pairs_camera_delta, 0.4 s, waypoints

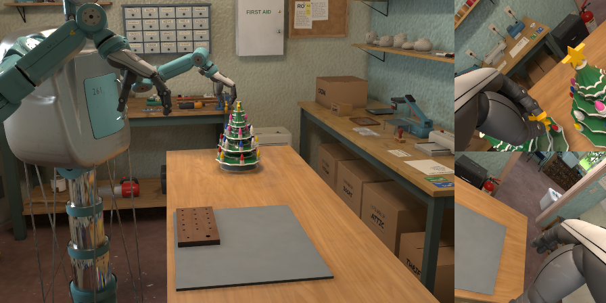R -194 -101 1117, 2 96 27, 96 6 -26, 96, tips 15 -12 123, 21 106 124, 4 106 125. L -4 -201 2026, 1 96 27, -99 5 -11, 3, tips 16 -37 124, 24 -55 126, 7 -56 125. Base. Camera 619, -2 -96 -28

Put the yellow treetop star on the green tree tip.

L: position x=+40 y=-56 z=+85 rotation rx=+0.3 ry=-0.1 rz=-0.2 grip=-3 thumb thumb_x=+2 thumb_y=-13 thumb_z=-4 index index_x=-1 index_y=+6 index_z=-3 middle middle_x=-1 middle_y=+6 middle_z=-3 | base forward=+0 left=+0 turn_left=+0.0
